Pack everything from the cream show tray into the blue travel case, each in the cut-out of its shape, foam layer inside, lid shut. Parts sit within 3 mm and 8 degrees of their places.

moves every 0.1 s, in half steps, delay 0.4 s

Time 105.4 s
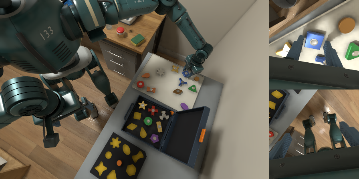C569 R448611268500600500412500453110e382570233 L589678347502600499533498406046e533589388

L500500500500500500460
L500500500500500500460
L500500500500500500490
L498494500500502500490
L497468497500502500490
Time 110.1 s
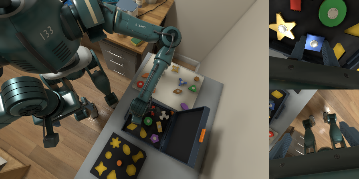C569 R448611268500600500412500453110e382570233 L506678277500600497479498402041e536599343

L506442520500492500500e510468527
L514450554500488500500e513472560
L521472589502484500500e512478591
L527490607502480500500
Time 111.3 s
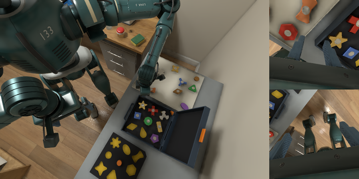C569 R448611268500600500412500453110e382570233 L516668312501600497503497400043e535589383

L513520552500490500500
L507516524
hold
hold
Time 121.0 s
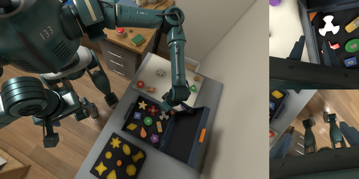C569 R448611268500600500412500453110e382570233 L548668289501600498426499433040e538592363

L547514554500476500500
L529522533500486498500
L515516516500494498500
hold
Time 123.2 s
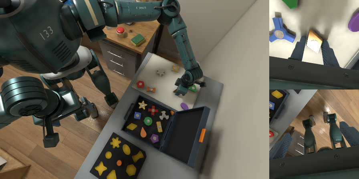C569 R448611268500600500412500453110e383570233 L570679315502600498457499410033e537593376

L495450497502498500500
L476436480
L446448459500498500500
L422468444e506490483
L414486438500498500500
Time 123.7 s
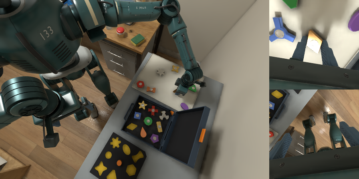C569 R448611268500600500412500453110e382570233 L570678315502600498457499410032e537592377

L414496436
L412500435500498502500
L412500435500498502500
L412500435500498500500
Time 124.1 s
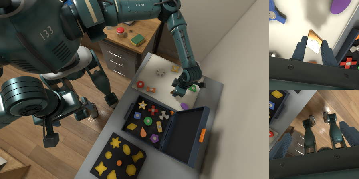C569 R448611268500600500412500453110e383570233 L560667307502600498458499409032e537590377

L412500435500498500500
L412500435e498508428
L412500435500498502500e493504421
L412498433e488506417
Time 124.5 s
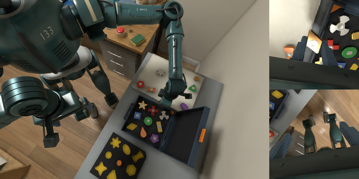C569 R448611268500600500412500453110e383570233 L540667293501600498460499408032e538591366

L412500435500498500500e482510416
L414502436498496500500e476510415
L426508445e475514429
L449520462e478518450
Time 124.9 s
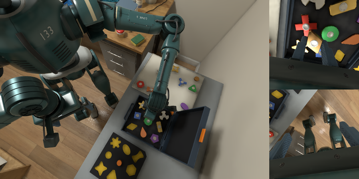C569 R448611268500600500412500453110e383570233 L521667278501600498462499408032e538593350

L472522479
L489512493
L498502500500500500500
hold
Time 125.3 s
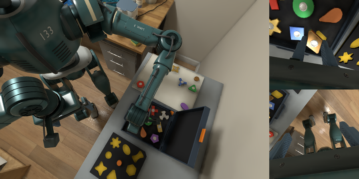C569 R448611268500600500412500453110e383570233 L502668264500600498464498407032e533596332

hold
L500514500
L500530500
L500530500
L500520500
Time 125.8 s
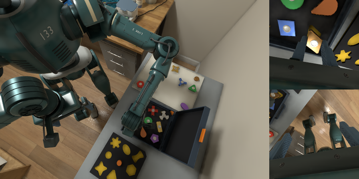C569 R448611268500600500412500453110e383570233 L498671262500600498464498407032e531598329

L500514500
L500512500
L500506500
L500502500
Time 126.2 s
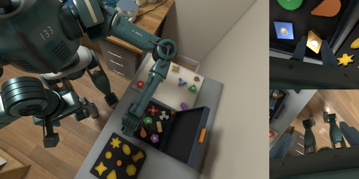C569 R448611268500600500412500453110e382570233 L498676262500600498464498407032e531600328

hold
hold
L500500500500500500510
L500500500500500500504
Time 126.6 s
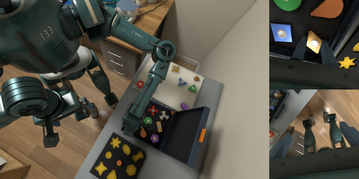C569 R448611268500600500412500453110e382570233 L498678262500600498464498407032e530602328

hold
hold
L500486498
L499460496
L491448475500504500500
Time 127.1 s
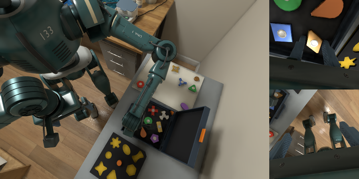C569 R448611268500600500412500453110e382570233 L498678262500600498464498407036e530602328

L479458446500506500500
L472474422500508500500e462490430
L468490413500508500500e450492419
L467498411500508500500
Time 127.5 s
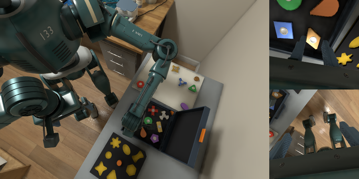C569 R448611268500600500412500453110e383570233 L498673261500600498463498407036e531600328

L469500411500508500500
L469500411500508500500
L468502413498508500500
L472504424498508500500
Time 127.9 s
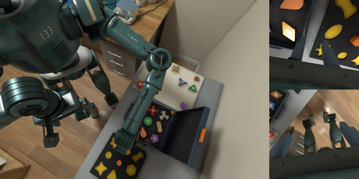C569 R448612268500600500412500453110e383570233 L492668244500600498458498409036e523597315

L479508440
L488508462
L495504485
hold
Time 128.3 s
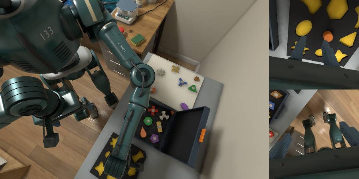C569 R448611268500600500412500453110e383570233 L485668225500600498453498412036e507599299

hold
hold
L502524500500502500497
L502544500
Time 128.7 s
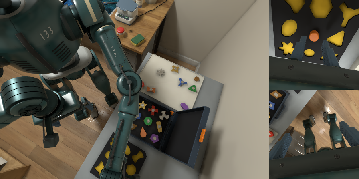C569 R448611268500600500412500453110e383570233 L482669218500600499451499413036e496600292

L500544500
L500532500
L498516500
hold
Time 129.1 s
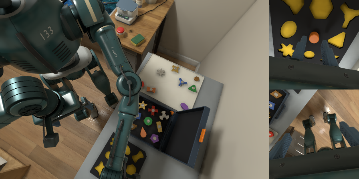C569 R448611268500600500412500453110e383570233 L483673218500600498451499413033e496601292

hold
hold
L502500500500500500497
hold
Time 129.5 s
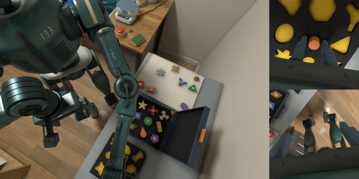C569 R448611268500600500412500453110e382570233 L483678218500600498451499413033e493605292

L500500500500500500497
hold
L500500500500500500497
hold
L500500500500500500497
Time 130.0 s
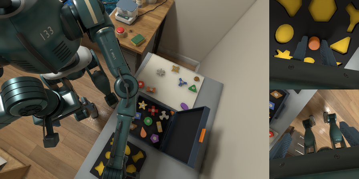C569 R448611268500600500412500453110e382570233 L483678218500600498451499413028e493605292

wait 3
L500484500
L500454500
L508432508e538460513
L519426527500498500497e560456526
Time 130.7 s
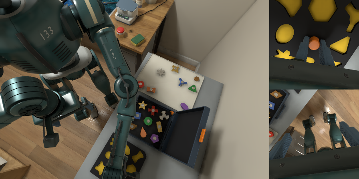C569 R448611268500600500412500453110e382570233 L483678218500600498451499413024e493605292

L536442549e578462544
L552472569500498500500
L562494581
L563500586502498500500
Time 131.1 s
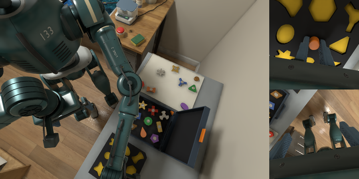C569 R448611268500600500412500453110e382570233 L483670219500600498451498413023e498601293

L562500588502496500500
L560502587
L558502589e554490586
L556502588502498500500e546488586
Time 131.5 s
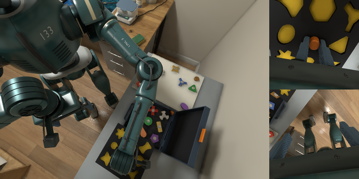C569 R448611268500600500412500453110e382570233 L494662233500600497452498412022e516596305

L556502586e540490589
L559504585500498500500
L552512563
L535528528
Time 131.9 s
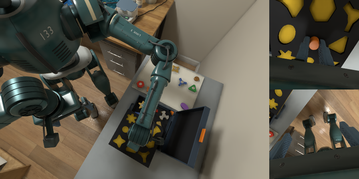C569 R448611268500600500412500453110e382570233 L507662252501600497453498412022e529594324

L518530504502500500497
L507516497
hold
hold
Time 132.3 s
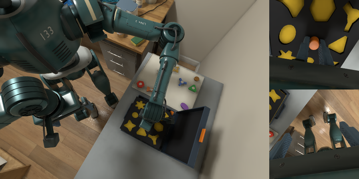C569 R448611268500600500412500453110e382570233 L519663269501600497454498411022e536593342

hold
hold
hold
L502504500
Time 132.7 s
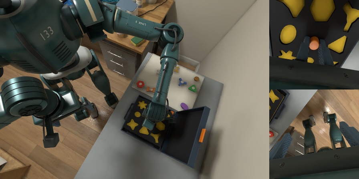C569 R448611268500600500412500453110e382570233 L522667269501600498454498411021e536595342

L502508498
L500512500
L500514500
L500516500
L500516500
L500510500
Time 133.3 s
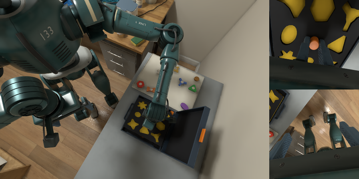C569 R448611268500600500412500453110e382570233 L522668269501600498454498411020e536595342

hold
hold
L500500500500498500540
L500500500500498500540
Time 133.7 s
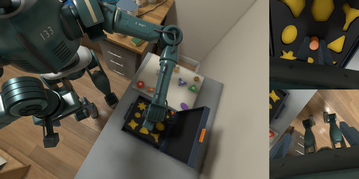C569 R448611268500600500412500453110e383570233 L522672269501600498454498411020e536597342

L500500500500500500540
L500500500500500500540
hold
hold
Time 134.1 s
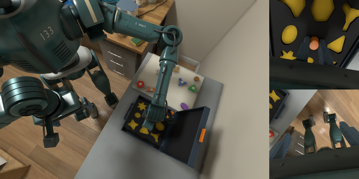C569 R448611268500600500412500453110e382570233 L522672269501600498455498411025e536597342

hold
hold
L502496502
L507476506500502500500
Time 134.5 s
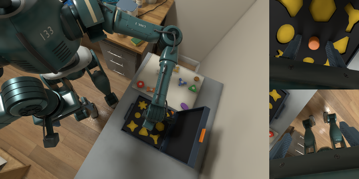C569 R448611268500600500412500453110e382570233 L522672269501600498455498411061e536597342

L515456514500506500500
L540462533500512500500
L564482553500514500500e512478558
L574496562500516500500
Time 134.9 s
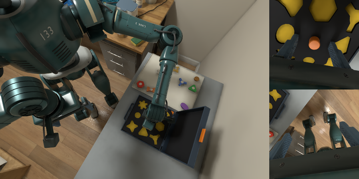C569 R448611268500600500412500453110e382570233 L522672269501600498455498411070e536597342

L576498564500518500500
L576500562502518500500
L577500560500516500500
L580500555500516500500
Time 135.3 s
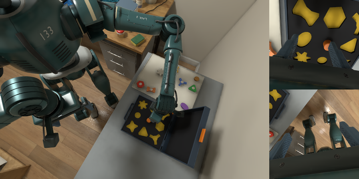C569 R448611268500600500412500453110e382570233 L533665278501600498447498415070e538593351

L586500548500518500500
L589502532500518500500
L593502515500516500500
L590506490502516498500
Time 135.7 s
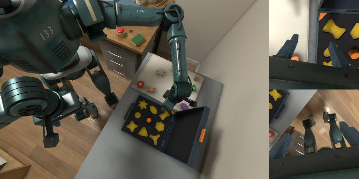C569 R448611268500600500412500453110e382570233 L550665292501600498437499423070e538591364

L580512471500516498500e501508431
L554526471500514498500
L528534484500508498500
L510526494
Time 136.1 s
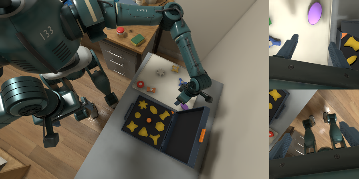C569 R448611268500600500412500453110e382570233 L570665298501600498427499431070e538592367

L503510497
hold
hold
L500518500500502500500
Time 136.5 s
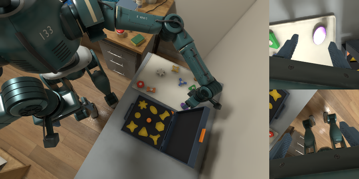C569 R448611268500600500412500453110e382570233 L580671294501600499422500438070e538595354

L500536500
L500538500
L500526500
L500514500
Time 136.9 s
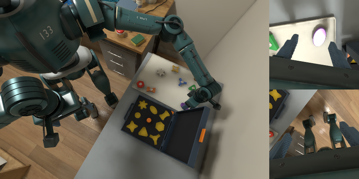C569 R448611268500600500412500453110e382570233 L580672293502600499422500438070e538595353

hold
hold
hold
L500500500500500500460
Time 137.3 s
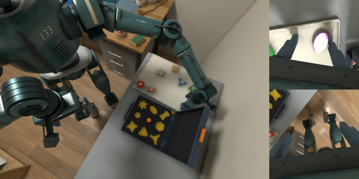C569 R448611268500600500412500453110e382570233 L580679293501600499421500438070e537598351

L500500500500500500460
L500500500500500500460
L500500500500500500460
L500500500500500500460
L500500500500500500461
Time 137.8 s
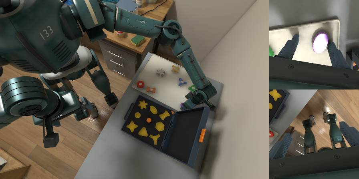C569 R448611268500600500412500453110e382570233 L580679293501600499421500438062e537599351

hold
hold
L500484500
L500456502500502500500
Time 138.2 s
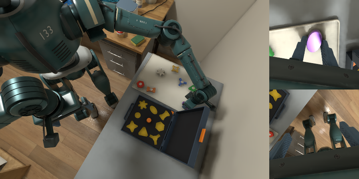C569 R448611268500600500412500453110e382570233 L580679293501600499421500438032e537599351

L486434507
L463430518500502500500
L441446528500504500500
L422472530500504500500
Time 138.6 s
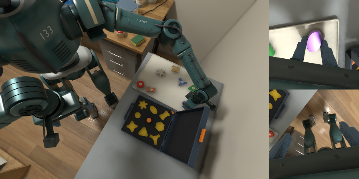C569 R448611268500600500412500453110e382570233 L580677293501600499421500439032e537598352

L408492518500504502500
L404500499502504502500e499490522
L404502479502504502500
L408502463500504502500
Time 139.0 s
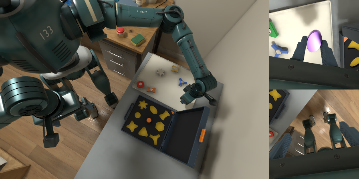C569 R448611268500600500412500453110e382570233 L570664297502600498420501440032e538592363

L412502456500506502500
L414502454
L425504459500504500500
L445510469
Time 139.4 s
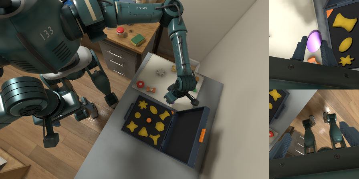C569 R448611268500600500412500453110e382570233 L550663295502600498418500443032e538590370

L467512482
hold
hold
hold
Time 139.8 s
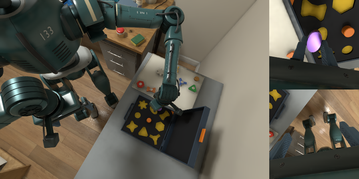C569 R448611268500600500412500453110e383570233 L532664286501600498416500446032e539592361

L500516500e500498492
L500530498
L500530498
L500522500
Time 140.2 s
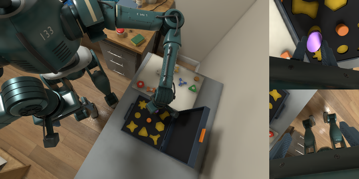C569 R448611268500600500412500453110e383570233 L530666284501600498416499446032e538593359

L500514500
L500510500
L500508500
hold
